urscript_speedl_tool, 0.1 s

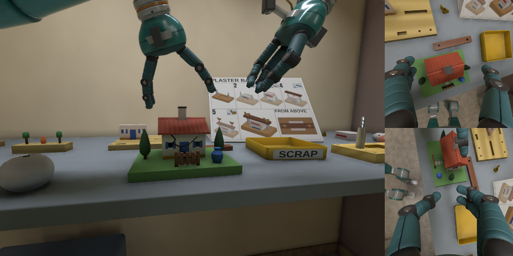R 138 -54 319, -50 85 13, -1 -16 99, 30, tips 0 -24 146, 12 23 147, -12 23 147. L -31 -37 363, 24 88 41, 97 -21 -13, 126, tips 0 74 145, 12 -73 147, -12 -73 147. Base. Camera 122, 0 11 99, 100 0 0

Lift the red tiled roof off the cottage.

speedl(in_tool([-0.006, 0.009, -0.004, 0.24, -0.04, -0.28]), a=5) # right
rq_move(195) # right
set_thumb([0.000, 0.000, 0.000]) # right
set_index([0.000, 0.000, 0.000]) # right
set_middle([0.000, 0.000, 0.000]) # right
speedl(in_tool([-0.045, 0.015, 0.015, 0.57, 0.14, -0.38]), a=5) # left
rq_move(0) # left
set_thumb([0.000, 0.000, 0.000]) # left
set_index([0.000, 0.000, 0.000]) # left
set_middle([0.000, 0.000, 0.000]) # left
set_base([0.000, 0.000, 0.00])
